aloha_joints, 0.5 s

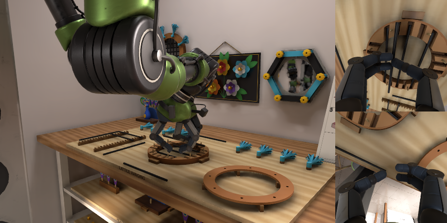R joints -20 -13 107 37 -103 80, 323 -68 820, 2 -3 -100, 59 -81 3, 17, tips 0 -18 129, 12 17 131, -12 17 131. L joints -24 15 71 12 -113 26, 489 26 795, 20 1 -98, -98 1 -20, 0, tips 0 9 129, 12 -5 131, -12 -5 131. Torso joints 694. Base. Camera -181 -543 1048, 70 70 -17, 70 -71 -2
[-0.427, 0.269, 1.247, 0.206, -1.974, 0.459, 0.00, 0.000, 0.009, 0.129, 0.012, -0.005, 0.131, -0.012, -0.005, 0.131, -0.350, -0.226, 1.859, 0.654, -1.793, 1.388, 0.14, 0.000, -0.018, 0.129, 0.012, 0.017, 0.131, -0.012, 0.017, 0.131, 0.694, 0.000, 0.000, 0.000]

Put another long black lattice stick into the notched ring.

[-0.417, 0.304, 1.117, 0.214, -1.909, 0.431, 0.00, 0.000, -0.007, 0.117, 0.012, 0.008, 0.122, -0.012, 0.008, 0.122, -0.350, -0.226, 1.859, 0.654, -1.793, 1.388, 0.14, 0.000, -0.018, 0.129, 0.012, 0.017, 0.131, -0.012, 0.016, 0.131, 0.694, 0.000, 0.000, 0.000]
